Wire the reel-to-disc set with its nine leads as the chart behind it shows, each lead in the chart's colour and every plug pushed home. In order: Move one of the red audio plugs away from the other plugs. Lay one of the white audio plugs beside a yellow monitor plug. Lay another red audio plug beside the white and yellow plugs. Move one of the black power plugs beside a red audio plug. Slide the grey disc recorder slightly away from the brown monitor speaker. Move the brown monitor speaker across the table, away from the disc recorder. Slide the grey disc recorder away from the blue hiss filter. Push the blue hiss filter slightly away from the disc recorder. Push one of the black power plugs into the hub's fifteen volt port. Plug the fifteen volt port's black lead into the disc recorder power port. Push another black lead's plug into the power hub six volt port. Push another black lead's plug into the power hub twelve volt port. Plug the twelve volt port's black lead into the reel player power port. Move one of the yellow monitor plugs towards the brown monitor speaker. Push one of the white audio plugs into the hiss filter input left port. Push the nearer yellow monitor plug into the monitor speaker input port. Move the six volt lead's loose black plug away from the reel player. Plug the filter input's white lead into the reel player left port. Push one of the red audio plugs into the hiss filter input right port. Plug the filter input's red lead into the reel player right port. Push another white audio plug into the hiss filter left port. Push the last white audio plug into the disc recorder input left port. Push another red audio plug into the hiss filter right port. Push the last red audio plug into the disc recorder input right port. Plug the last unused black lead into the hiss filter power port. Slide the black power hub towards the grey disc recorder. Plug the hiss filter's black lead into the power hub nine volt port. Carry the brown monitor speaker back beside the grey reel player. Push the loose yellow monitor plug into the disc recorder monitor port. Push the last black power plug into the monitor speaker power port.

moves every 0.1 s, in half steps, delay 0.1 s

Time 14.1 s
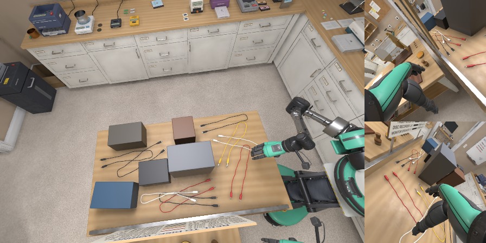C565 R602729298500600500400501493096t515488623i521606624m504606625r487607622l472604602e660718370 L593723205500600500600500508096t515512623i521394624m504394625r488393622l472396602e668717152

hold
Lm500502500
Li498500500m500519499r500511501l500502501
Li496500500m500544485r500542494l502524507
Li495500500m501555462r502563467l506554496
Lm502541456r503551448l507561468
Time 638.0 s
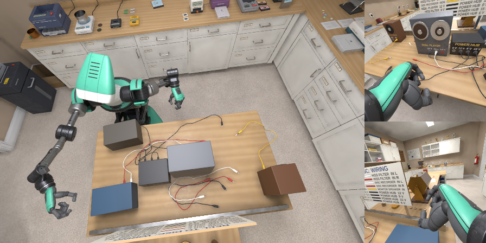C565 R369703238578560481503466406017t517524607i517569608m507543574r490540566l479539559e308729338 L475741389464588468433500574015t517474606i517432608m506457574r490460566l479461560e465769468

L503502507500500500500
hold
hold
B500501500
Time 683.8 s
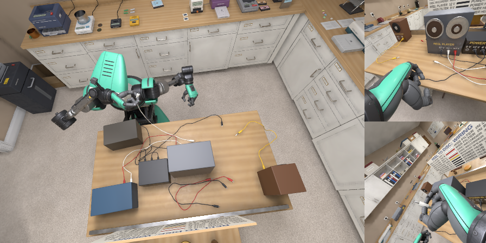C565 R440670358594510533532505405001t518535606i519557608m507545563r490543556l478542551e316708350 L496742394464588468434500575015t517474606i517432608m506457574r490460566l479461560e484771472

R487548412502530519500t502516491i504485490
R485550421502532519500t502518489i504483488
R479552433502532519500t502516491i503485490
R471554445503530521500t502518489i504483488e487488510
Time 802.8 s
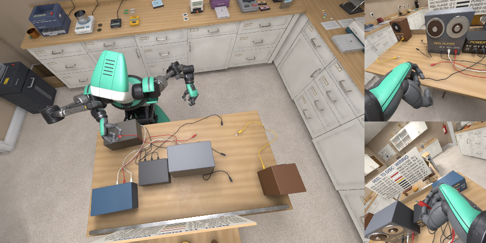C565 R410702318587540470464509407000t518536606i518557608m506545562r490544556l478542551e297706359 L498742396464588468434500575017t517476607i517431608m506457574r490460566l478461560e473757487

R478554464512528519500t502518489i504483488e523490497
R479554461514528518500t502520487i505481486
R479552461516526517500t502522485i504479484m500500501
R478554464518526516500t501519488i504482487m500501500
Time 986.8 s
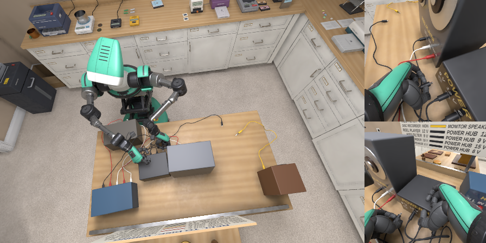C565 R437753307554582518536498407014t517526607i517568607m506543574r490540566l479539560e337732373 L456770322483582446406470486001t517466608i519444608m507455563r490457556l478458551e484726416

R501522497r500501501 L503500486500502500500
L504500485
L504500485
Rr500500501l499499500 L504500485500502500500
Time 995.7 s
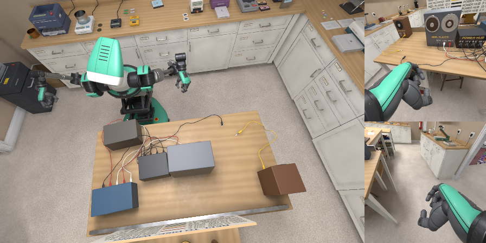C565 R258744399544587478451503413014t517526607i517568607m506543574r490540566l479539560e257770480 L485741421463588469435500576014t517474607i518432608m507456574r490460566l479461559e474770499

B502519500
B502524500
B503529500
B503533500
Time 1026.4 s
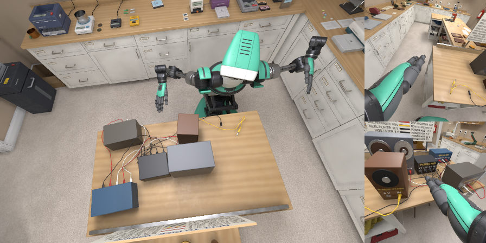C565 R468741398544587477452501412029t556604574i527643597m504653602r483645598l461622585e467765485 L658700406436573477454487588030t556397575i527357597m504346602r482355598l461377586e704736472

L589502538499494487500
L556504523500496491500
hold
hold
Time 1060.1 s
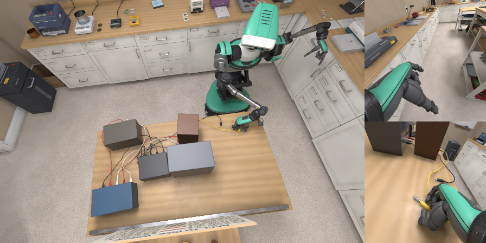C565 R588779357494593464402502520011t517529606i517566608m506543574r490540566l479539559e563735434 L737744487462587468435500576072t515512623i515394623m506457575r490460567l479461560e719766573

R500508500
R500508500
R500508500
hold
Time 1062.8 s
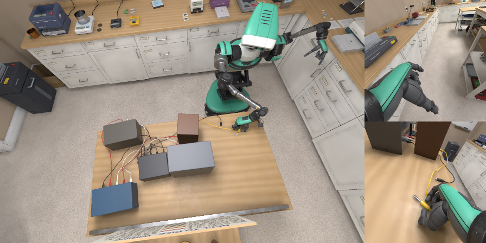C565 R588780357494594466402501520011t517529606i517565608m506543574r490540566l479539559e564735434 L737744487462587468435500576072t515512623i515394623m506457575r490460567l479461560e719766573

hold
hold
hold
Ri499503502
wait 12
Ri499503503
hold
hold
hold
hold
R500500500
R500494500
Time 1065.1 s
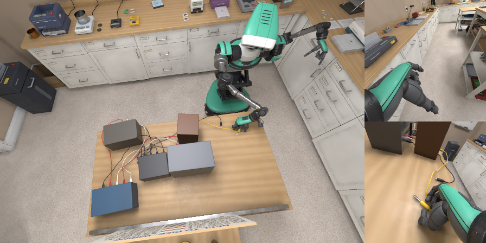C565 R588780357494594466402501520011t517529606i518565608m506543574r490540566l479539559e564735434 L737744487462587468435500576072t515512623i515394623m506457575r490460567l479461560e719766573

R500494500i499503501
Ri499502500
R504498498i500499498
R507500495i501498498
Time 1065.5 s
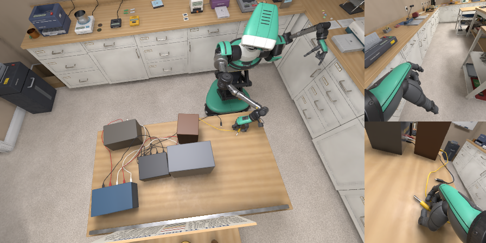C565 R588779357495594466402502520013t517528606i517568610m506543574r490540566l479539559e564735434 L737744487462587468435500576072t515512623i515394623m506457575r490460567l479461560e719766573

Ri501498498
Ri500498499
Ri500499500
hold
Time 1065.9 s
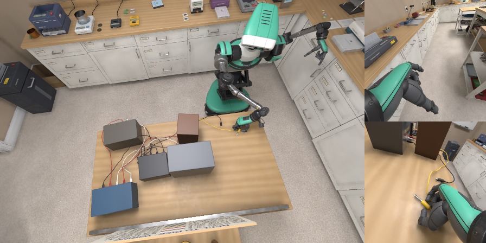C565 R589779356495594466402502520012t518528606i518566608m506543574r490540566l479539559e565735434 L737744486462587468435500576072t515512623i515394623m506457575r490460567l479461560e719766573

hold
hold
hold
R500504500
R500508500
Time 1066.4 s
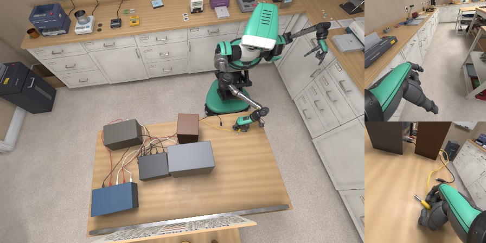C565 R589779356495594466402502520011t518529606i518566608m506543574r490540566l479539559e565735434 L737744487462587468435500576072t515512623i515394623m506457575r490460567l479461560e719766573

R500510500
R500508500
R500506500
hold
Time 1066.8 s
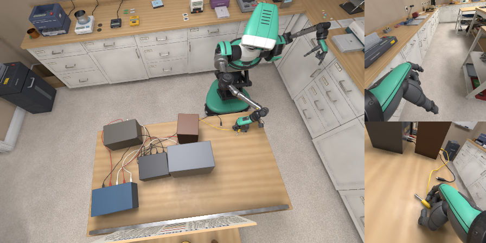C565 R589780356495594466402502520011t518529606i518566608m506543574r490540566l479539559e565736434 L737744487462587468435500576072t515512623i515394623m506457575r490460567l479461560e719766573

hold
hold
hold
hold
hold
hold
hold
Ri499499500
hold
hold
hold
hold
Ri499500501
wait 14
Ri500499500
hold
hold
hold
hold
R500500500t500505500i500495500
R500498500
R502498499i501495500
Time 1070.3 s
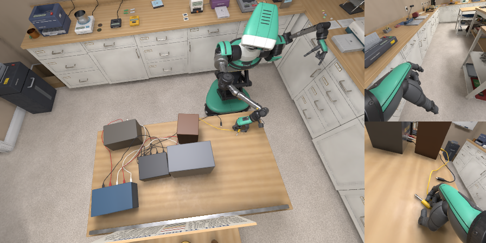C565 R589780356495594466402502520010t517529606i517565608m506543574r490540566l479539559e565736434 L737744487462587468435500576072t515512623i515394623m506457575r490460567l479461560e719766573

Ri501495500e501492502
R501498502t500501500i501495500
Rt500501500i500494500
Rt501503498i501494497
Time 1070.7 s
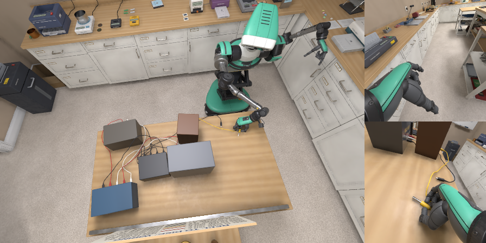C565 R589780356495594466402502520003t517533607i518559609m506543574r490540566l479539559e565734434 L737744487462587468435500576072t515512623i515394623m506457575r490460567l479461560e719767573

Rt502515492i503486491m500500497r500500498l500501498
R500496500t503524485i505479483r500500497l501500497
R500488500t503525484i505478483m500500497l501500497
R500478500m500500497r500500497l501500498
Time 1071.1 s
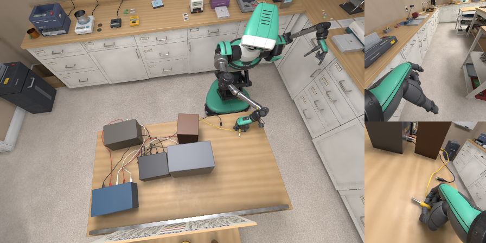C565 R589780356495594466402502520000t517535606i519556608m506543572r490540564l479540558e565734434 L737744487462587468435500576072t515512623i515394623m506457575r490460567l479461560e719767573

R500468500496498502500t503522485i505478484m500500497r500500497l500500498
R501456502490492502500t503518489i504481487m500500497l500500498
R500444504484488503500t502514492i503485491m500500497r500500497l500500498
R498434505477484503500t502511494i503488493m500500497l500501498
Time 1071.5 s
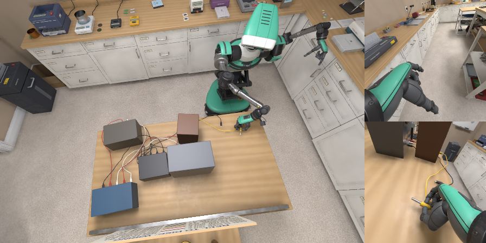C565 R589773356495593463402502517000t517536606i519557608m506543568r490540561l479539555e563732435 L737744486462587468435500576072t515512623i515394623m506457575r490460567l479461560e719767573

R498426505473482503500t502512493i503486492m500500497r500501497l500501498
R501424506470482502500t502514492i503485491m500500497l500501498e449460518
R501422506468482501500t502516490i504483489m500501498
R498418505470480500500t503519489i504481487r499501499l500501499
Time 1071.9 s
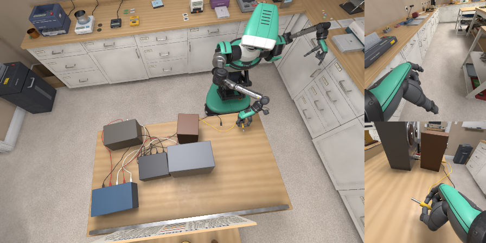C565 R589759357499584446400502505000t517536606i518556608m506544564r490541558l479540552e553725437 L737744486462587468435500576072t515512623i515394623m506457575r490460567l479461560e719766573

R495414504471482499500m500501499l500501499
R493408505471484499500r500501499
R492404506472484497500r500502499e459468527
R492402508472482497500t502517490i503483488e460468528
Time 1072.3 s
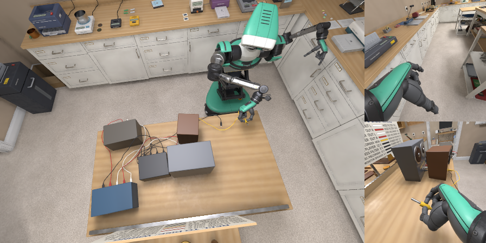C565 R589740357507571430400502491000t517536606i519556608m506545563r490541557l478542551e543719441 L737744486462587468435500576072t515512623i515394623m506457575r490460567l479461560e719766573

R492402508472484497500t502513493i503487492m500501499r500501499l500501499e462476528
R492404506472484495500t502512494i502488493e465484524
R491402504473484492500e467482525
R491402508473484492500
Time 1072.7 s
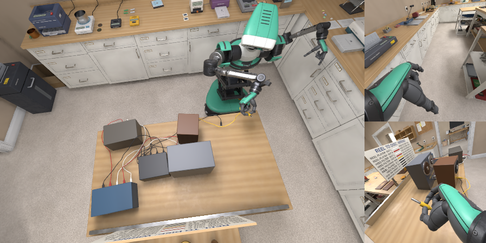C565 R588719358518555419402502479001t517535606i518556608m506546562r490543555l478542550e536713447 L737744487462587468435500576072t515512623i515394623m506457575r490460567l479461560e719767573

R490404513473482492500
R485412526475480493500
R479422542477480493500e443500540
R475428557479478492500t502513493i503487492m500499501l501499501
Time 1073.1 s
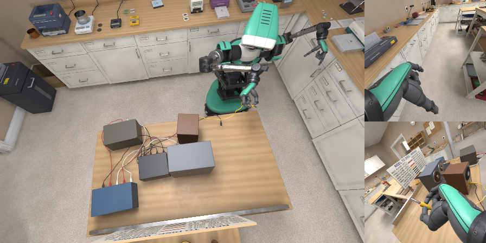C565 R586699361532538413406502466001t517535606i519556609m506546562r490543555l478543550e528711452 L737744487462587468435500576072t515512623i515394623m506457575r490460567l479461560e719766573

R472432567478476490500
R470438570480476489500t502514492i503486491
R470444570483476490500t503516490i504484489
R471458574488478492500t503519488i504482487e445522555
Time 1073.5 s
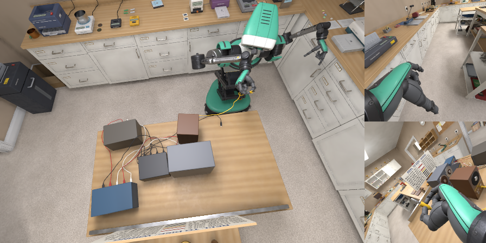C565 R581684374548522415413502451000t517535606i518556608m506545563r490543555l478542551e515714462 L737744487462587468435500576072t515512623i515394623m506457575r490460567l479461560e719766573

R472474580491482495500t503521487i505480485e451522557
R471494589497486499500e451528558
R472508591501488502500t503523485i505478483
R472512591503488503500t504524483i506477481
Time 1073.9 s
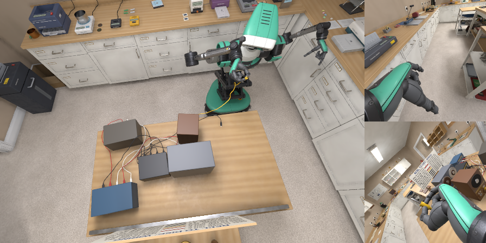C565 R576678390560515421420502440000t517536606i518556608m506545563r490543555l478542551e504719473 L737744487462587468435500576072t515512623i515394623m506457575r490460567l479461560e719767573

R474516586503488503500
R481512565503490503500
R486508543503494501500
R494504522
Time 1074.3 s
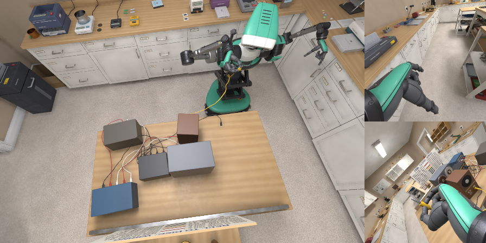C565 R571681408565516426425501434000t517536606i518556608m506545563r490543555l478542551e497727484 L737744487462587468435500576072t515512623i515394623m506457575r490460567l479461560e719766573

R499502507t503521487i505479485m500501499
Rt503516490i504483488m500501498r499501499l500501499
Rt502512493i503487492
Rt502511493i503488492
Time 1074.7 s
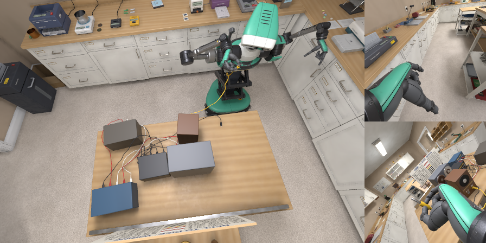C565 R570682411566517427426502433000t517536606i518556609m506546562r490543555l478542551e496728486 L737744487462587468435500576072t515512623i515394623m506457575r490460567l479461560e719766573

Rt502511494m500500501
hold
hold
hold
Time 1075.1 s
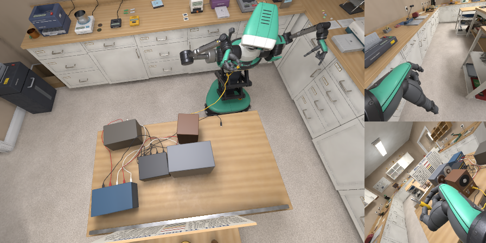C565 R570682411566517427426502433001t517535606i518556608m506546562r489544555l478543550e496728486 L737744487462587468435500576072t515512623i515394623m506457575r490460567l479461560e719766573

Rr500500501l500499501
hold
hold
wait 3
Rt502513493i503487492m500499501
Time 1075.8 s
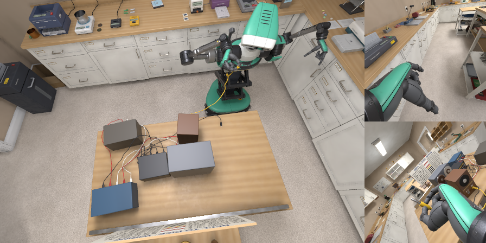C565 R570682411566517427426502433001t517535606i519556608m506546562r490544556l478542551e496728485 L737744487462587468435500576072t515512623i515394623m506457575r490460567l479461560e719766573

hold
Rl501500500
Rt502514492i503486491
hold
Rt502515492i503485491
hold
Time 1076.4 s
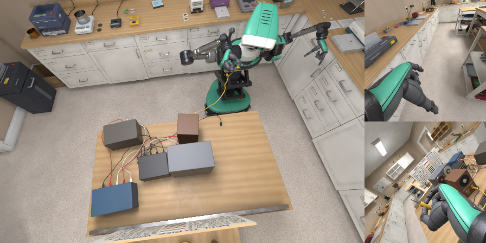C565 R570682411566517427426502433000t517535606i519556608m506545563r490544556l478542551e496728485 L737744487462587468435500576072t515512623i515394623m506457575r490460567l479461560e719766573

hold
hold
hold
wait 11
B500498500
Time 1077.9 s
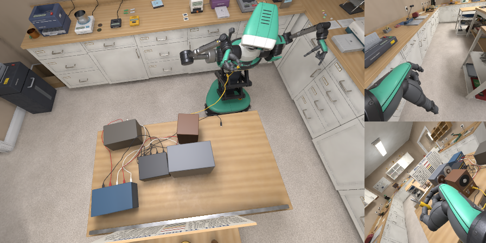C565 R570682411566517427426502433000t517535606i519556609m506545563r490544556l478542551e496728485 L737744487462587468435500576072t515512623i515394623m506457575r490460567l479461560e719766573

B500495500
B500490500
B499484500
B499478500
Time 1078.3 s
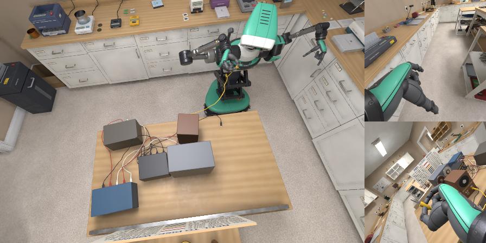C565 R567682410566517427426502433000t517535606i519556609m506545563r490544556l478542551e492728485 L733744486462587468435500576072t515512623i515394623m506457575r490460567l479461560e715766572

B500473500
B500469500
B499464500
B499459500
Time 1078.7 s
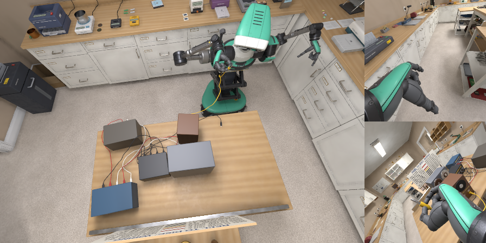C565 R556682409566517427426502433000t517535606i519556609m506545563r490544556l478542551e484728484 L722744485462587468435500576072t515512623i515394623m506457575r490460567l479461560e707766572

B499455500
B499451500
B499447500
B499444500
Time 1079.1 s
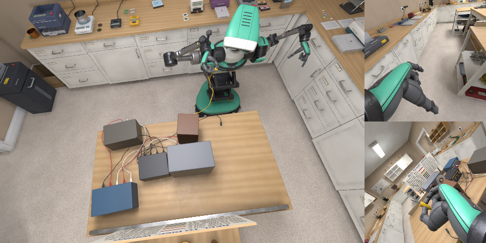C565 R536682408566517427426502433000t517535606i519556609m506545563r490544556l478542551e465728483 L703744484462587468435500576072t515512623i515394623m506457575r490460567l479461560e688766570

B499442500
B498439500
B498436500
B499434500
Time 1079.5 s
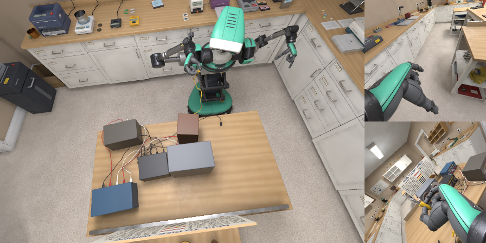C565 R512682405566517427426502433000t517535606i519556609m506545563r490544556l478542551e441728481 L678744481462587468435500576072t515512623i515394623m506457575r490460567l479461560e664766568

B499433500
B499432500
B498431500
B498431500
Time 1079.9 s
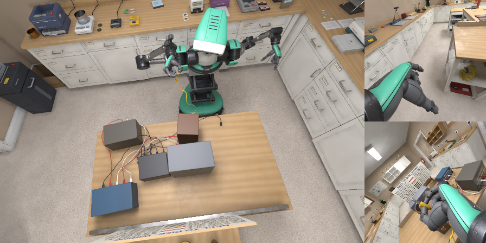C565 R483682403566517427426502433000t517535606i519556609m506545563r490544556l478542551e413728478 L650744479462587468435500576072t515512623i515394623m506457575r490460567l479461560e636766565

B498431500
B499432500
B499433501
B499434500
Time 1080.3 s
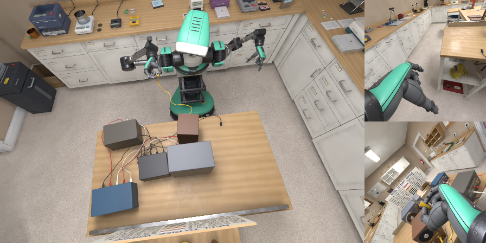C565 R454682400566517427426502433000t517535606i519556609m506545563r490544556l478542551e384728476 L621744476462587468435500576072t515512623i515394623m506457575r490460567l479461560e607766563

B499436500
B499439500
B499442500
B498444500
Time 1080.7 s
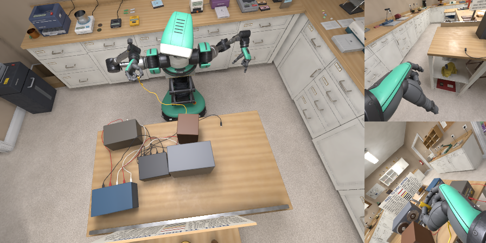C565 R428682398566517427426502433000t517535606i519556609m506545563r490544556l478542551e358728473 L595744474462587468435500576072t515512623i515394623m506457575r490460567l479461560e581766560

B499447500
B499451500
B499456500
B499460500
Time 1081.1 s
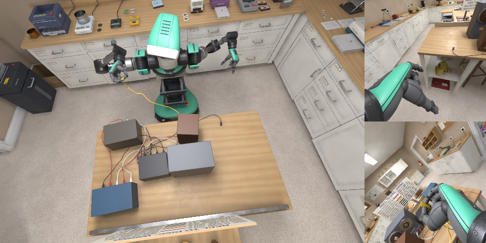C565 R406682396566517427426502433000t517535606i519556609m506545563r490544556l478542551e336728471 L573743472462587468435500576072t515512623i515394623m506457575r490460567l479461560e559766558

B499464500
B499469500
B500474500
B500479500
